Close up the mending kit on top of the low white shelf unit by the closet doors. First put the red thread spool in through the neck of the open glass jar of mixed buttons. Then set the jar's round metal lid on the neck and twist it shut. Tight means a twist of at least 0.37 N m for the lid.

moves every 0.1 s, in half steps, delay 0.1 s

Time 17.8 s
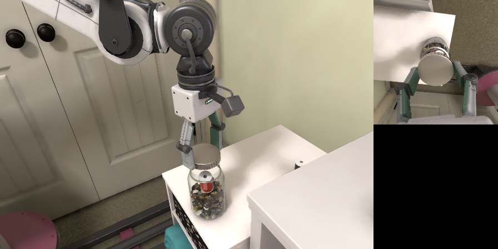C532 R500588358500600500427500432066e390469376

R502534499
R502532499
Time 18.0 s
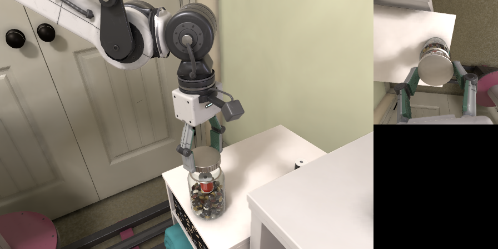C532 R500590358500600500427500432066e390470376

R500528500
R500524500
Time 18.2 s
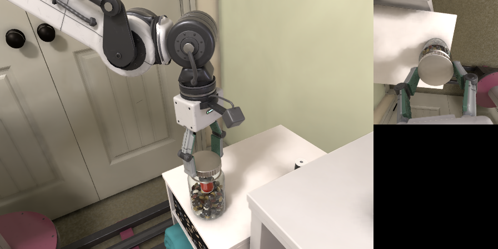C532 R500593357500600500427500432066e392471376

R500516500
hold
